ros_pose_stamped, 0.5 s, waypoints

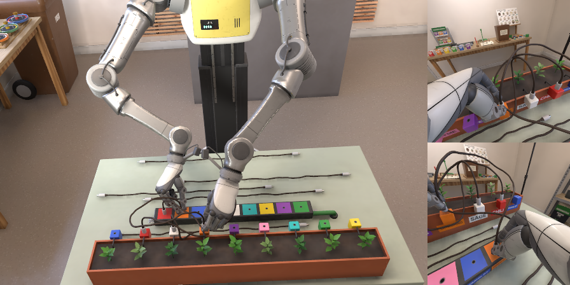R 701 -171 52, 39 30 -87, 64 -77 3, 0, tips 16 38 136, 17 60 137, 7 48 67, -11 46 60. L 825 -82 130, 2 -46 -89, -100 0 -3, 6, tips 16 -35 134, 17 -67 135, 7 -47 78, -11 -43 70. Base. Camera 1483 -14 995, -76 -3 -65, 1 100 -6
right_pose: {position: {x: 0.7013, y: -0.1708, z: 0.0519}, orientation: {x: -0.908, y: -0.333, z: -0.244, w: 0.075}}
right_gripper: {position: 0.0000}
right_thumb: {thumb_x: 0.0163, thumb_y: 0.0380, thumb_z: 0.1356}
right_index: {index_x: 0.0173, index_y: 0.0598, index_z: 0.1368}
right_middle: {middle_x: 0.0068, middle_y: 0.0484, middle_z: 0.0672}
right_ring: {ring_x: -0.0107, ring_y: 0.0463, ring_z: 0.0599}
left_pose: {position: {x: 0.8249, y: -0.0819, z: 0.1298}, orientation: {x: 0.685, y: -0.690, z: 0.175, w: 0.157}}
left_gripper: {position: 0.0061}
left_thumb: {thumb_x: 0.0160, thumb_y: -0.0346, thumb_z: 0.1339}
left_index: {index_x: 0.0170, index_y: -0.0672, index_z: 0.1354}
left_middle: {middle_x: 0.0071, middle_y: -0.0468, middle_z: 0.0784}
left_ring: {ring_x: -0.0110, ring_y: -0.0430, ring_z: 0.0695}
base: {forward: 0.0000, left: 0.0000, turn_left: 0.000}

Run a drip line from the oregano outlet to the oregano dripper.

right_pose: {position: {x: 0.7003, y: -0.1705, z: 0.0436}, orientation: {x: -0.909, y: -0.333, z: -0.240, w: 0.076}}
right_thumb: {thumb_x: 0.0213, thumb_y: 0.0769, thumb_z: 0.1176}
right_index: {index_x: 0.0252, index_y: 0.0218, index_z: 0.1167}
right_middle: {middle_x: 0.0068, middle_y: 0.0484, middle_z: 0.0671}
right_ring: {ring_x: -0.0106, ring_y: 0.0459, ring_z: 0.0600}
left_pose: {position: {x: 0.8250, y: -0.0823, z: 0.1339}, orientation: {x: 0.685, y: -0.690, z: 0.174, w: 0.158}}
left_gripper: {position: 0.0081}
left_thumb: {thumb_x: 0.0157, thumb_y: -0.0331, thumb_z: 0.1347}
left_index: {index_x: 0.0160, index_y: -0.0672, index_z: 0.1354}
left_middle: {middle_x: 0.0070, middle_y: -0.0474, middle_z: 0.0805}
left_ring: {ring_x: -0.0111, ring_y: -0.0430, ring_z: 0.0712}
base: {forward: 0.0001, left: 0.0002, turn_left: 0.000}
